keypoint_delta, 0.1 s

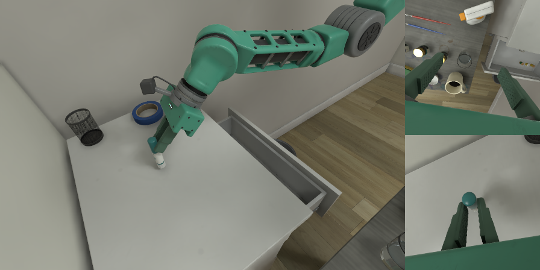R -142 351 311, -62 74 -25, -38 -1 92, 18. L 291 249 75, -8 100 2, -52 -6 85, 104. Camera 747, -7 71 70, 100 10 0

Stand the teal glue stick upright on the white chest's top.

R500502500497500508503500492 L500500500500500500500500500
